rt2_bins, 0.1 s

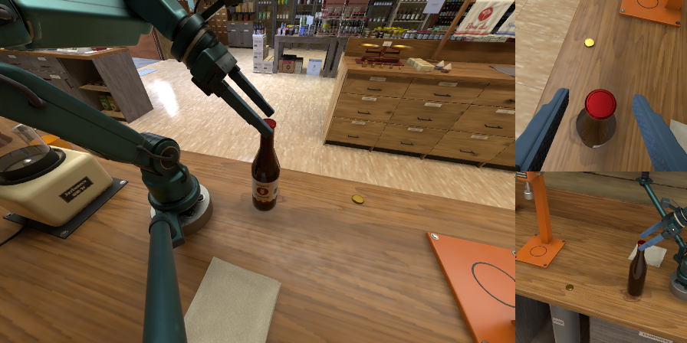R 203 -77 259, 57 -41 -71, -59 -81 0, 66. Camera 41 -329 411, 36 63 -69, 87 -50 0

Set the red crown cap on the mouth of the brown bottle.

0 127 128 136 128 128 128 0
